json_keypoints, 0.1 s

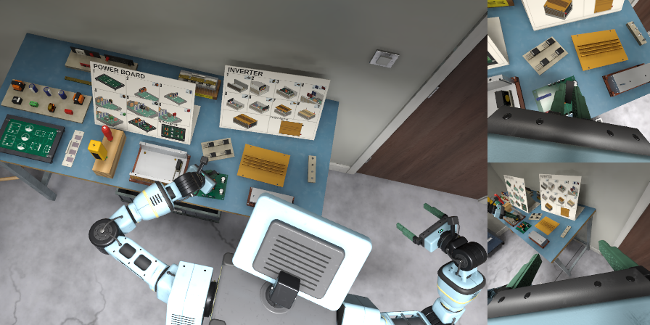R 428 -413 379, 59 58 -57, 71 -71 1, 110. L 511 286 130, 52 -31 -80, -51 -86 0, 14. Base. Camera -7 157 1738, 35 1 -94, 19 -98 6
{"right": {"points": [357.5, -482.0, 447.5, 381.8, -366.9, 378.5, 473.6, -459.0, 379.6]}, "left": {"points": [448.4, 322.7, 225.6, 502.2, 271.2, 130.0, 519.3, 300.3, 129.9]}, "base": [0.0, 0.0, 0.000]}

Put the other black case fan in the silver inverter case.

{"right": {"points": [357.6, -482.1, 447.0, 382.0, -366.9, 377.9, 473.7, -459.0, 379.0]}, "left": {"points": [443.9, 358.4, 218.4, 507.2, 321.7, 122.8, 514.6, 340.3, 122.7]}, "base": [0.1, 0.0, 0.000]}
